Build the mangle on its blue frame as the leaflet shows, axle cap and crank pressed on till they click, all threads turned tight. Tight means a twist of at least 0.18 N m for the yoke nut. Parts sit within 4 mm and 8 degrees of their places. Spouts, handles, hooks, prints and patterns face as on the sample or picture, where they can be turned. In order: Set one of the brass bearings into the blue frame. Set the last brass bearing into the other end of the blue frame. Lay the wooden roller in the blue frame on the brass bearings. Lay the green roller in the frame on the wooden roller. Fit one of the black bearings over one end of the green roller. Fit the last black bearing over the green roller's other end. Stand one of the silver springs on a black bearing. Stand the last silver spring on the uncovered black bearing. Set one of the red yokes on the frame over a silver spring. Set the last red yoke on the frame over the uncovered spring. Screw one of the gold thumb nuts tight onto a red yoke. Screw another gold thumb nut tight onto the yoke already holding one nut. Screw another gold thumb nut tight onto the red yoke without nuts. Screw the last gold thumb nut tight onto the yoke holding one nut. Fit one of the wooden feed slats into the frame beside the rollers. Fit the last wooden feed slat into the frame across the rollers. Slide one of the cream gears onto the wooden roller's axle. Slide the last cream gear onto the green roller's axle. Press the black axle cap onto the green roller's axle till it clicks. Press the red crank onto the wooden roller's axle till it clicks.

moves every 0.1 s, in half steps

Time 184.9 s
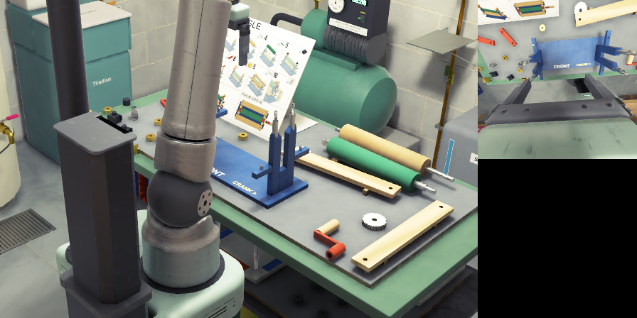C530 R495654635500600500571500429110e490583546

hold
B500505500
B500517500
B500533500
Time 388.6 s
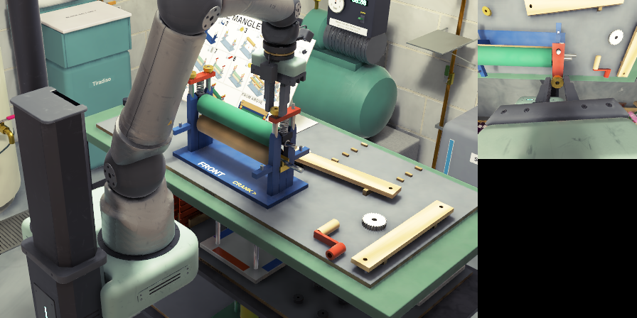C530 R524669595500600500572500431025e484585518

R499500498500602500500
R499500498500602500500
R499500498500602500500
R499500498500602500500
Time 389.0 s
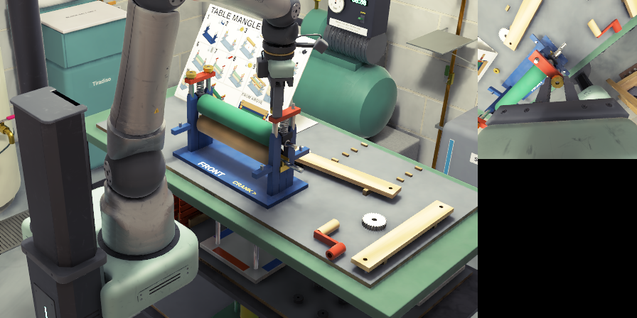C530 R524669595500600500512500401025e471580528

R499500498501602502500
R499500498501604502500
R499500498500604500500
R500500500500602500500e484498518
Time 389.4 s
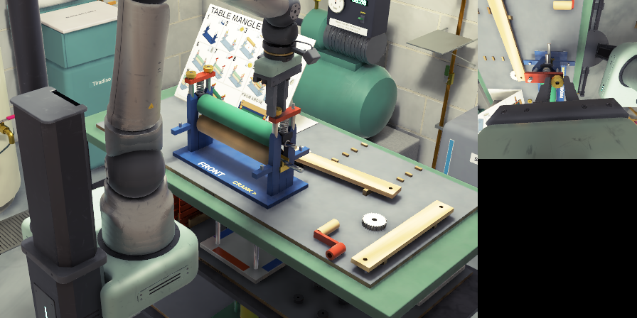C530 R524669595500600500430500428025e466579533

R500500500501602502500
R499500498500602500500
R499500498500602500500
R500500500501602502500e490498510
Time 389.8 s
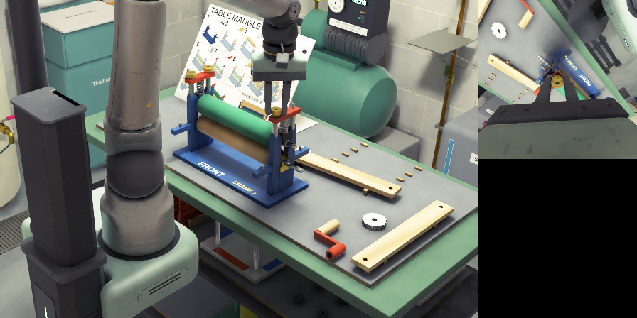C530 R524669595500600500401500489025e465578535

R500500500500602500500
R500500500500596500500
R500500500500558500500
hold
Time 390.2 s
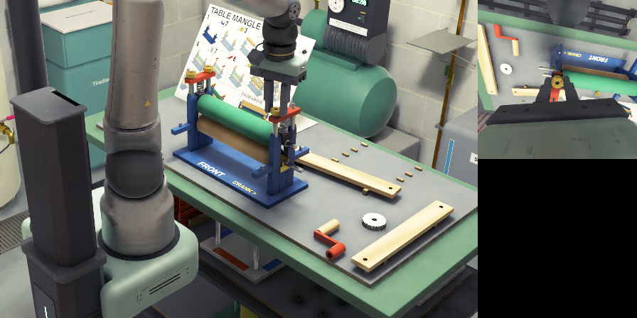C530 R524669595500600500414500551025e463578537

hold
R500500500500500500500
R500500500500500500510
R500500500500500500509
hold
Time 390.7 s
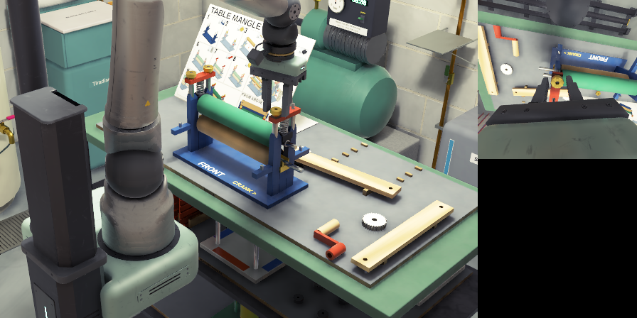C530 R524669595500600500414500551034e463578537

hold
R499500498500492500500
R499500498500454500500
R500500500500414500500e502500499
